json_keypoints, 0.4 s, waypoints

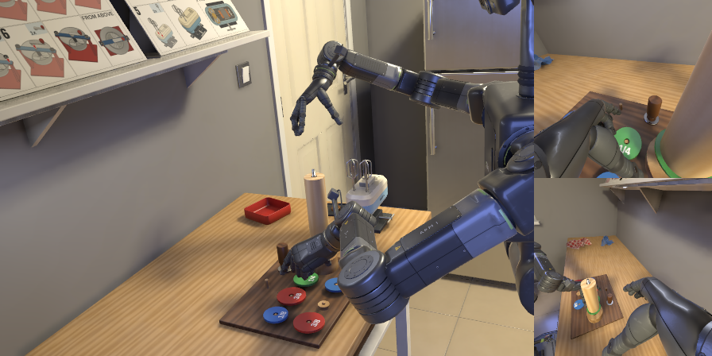R 478 -308 355, -29 41 -87, 81 58 0, 96, tips 15 -12 123, 21 106 124, 4 106 125, -13 107 122, -28 104 102. L 497 -51 60, 22 -47 -85, -90 -43 0, 72, tips 15 13 123, 15 -105 124, 6 -44 75, -10 -41 66, -21 -39 60. Base. Camera 196 1092 751, 29 -89 -35, -96 -26 -12
{"right": {"points": [512.3, -357.6, 458.9, 430.6, -342.2, 354.6, 525.0, -274.8, 355.2], "thumb": [15.0, -12.1, 123.1], "index": [21.1, 105.7, 124.2], "middle": [4.0, 106.4, 125.3], "ring": [-12.5, 106.7, 121.6], "little": [-28.1, 104.4, 102.2]}, "left": {"points": [469.8, 5.8, 162.4, 454.9, -70.3, 59.9, 538.2, -30.7, 59.9], "thumb": [14.9, 12.7, 122.7], "index": [15.5, -105.2, 123.8], "middle": [6.2, -43.9, 74.5], "ring": [-9.8, -40.6, 65.6], "little": [-20.9, -39.4, 59.6]}, "base": [0.0, 0.0, 0.000]}

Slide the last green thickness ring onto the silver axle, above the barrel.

{"right": {"points": [512.2, -357.5, 458.9, 430.6, -342.1, 354.6, 525.0, -274.7, 355.2], "thumb": [14.9, -12.0, 123.1], "middle": [3.9, 106.3, 125.3], "ring": [-12.6, 106.7, 121.6], "little": [-28.1, 104.3, 102.2]}, "left": {"points": [471.1, 5.4, 137.5, 463.1, -67.4, 34.9, 532.6, -34.4, 34.9], "thumb": [14.9, 2.7, 124.7], "index": [14.5, -95.2, 125.8], "middle": [6.1, -43.9, 74.4], "little": [-20.6, -39.5, 59.7]}, "base": [-0.1, -0.1, 0.000]}
